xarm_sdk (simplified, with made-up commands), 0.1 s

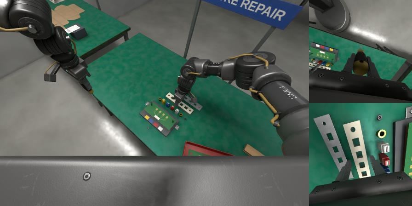R 544 -162 807, 0 0 -100, -74 67 0, 55. L 471 301 1075, -1 0 -100, 60 80 0, 32. Base. Head 0 60. Camera 117 0 1529, 50 0 -87, 0 -100 0
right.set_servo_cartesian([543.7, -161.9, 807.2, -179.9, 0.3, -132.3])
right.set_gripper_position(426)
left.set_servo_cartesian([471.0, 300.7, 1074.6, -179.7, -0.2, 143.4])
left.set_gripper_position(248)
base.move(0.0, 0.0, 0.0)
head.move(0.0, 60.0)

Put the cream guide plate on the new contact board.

right.set_servo_cartesian([543.8, -161.2, 797.3, -179.9, 0.3, -132.6])
left.set_servo_cartesian([471.0, 300.6, 1074.8, -179.7, -0.2, 143.4])
left.set_gripper_position(0)
